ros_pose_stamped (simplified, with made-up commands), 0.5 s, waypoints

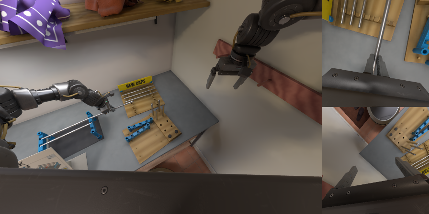R 495 -254 440, 0 0 -100, 0 100 0, 110. L 568 356 126, 28 -14 -95, -86 -48 -18, 10. Base. Head 1 54. Camera 144 2 776, 57 1 -82, 2 -100 0
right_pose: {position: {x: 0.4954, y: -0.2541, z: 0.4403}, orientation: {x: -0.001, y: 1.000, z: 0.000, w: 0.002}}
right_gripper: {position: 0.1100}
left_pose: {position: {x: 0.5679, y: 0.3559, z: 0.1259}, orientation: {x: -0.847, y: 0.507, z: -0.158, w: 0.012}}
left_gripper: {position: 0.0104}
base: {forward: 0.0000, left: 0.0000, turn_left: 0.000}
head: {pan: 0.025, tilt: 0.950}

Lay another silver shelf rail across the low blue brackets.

right_pose: {position: {x: 0.4952, y: -0.2543, z: 0.4403}, orientation: {x: -0.001, y: 1.000, z: 0.000, w: 0.002}}
left_pose: {position: {x: 0.4361, y: 0.4992, z: 0.1351}, orientation: {x: -0.867, y: 0.481, z: -0.121, w: -0.051}}
left_gripper: {position: 0.0002}
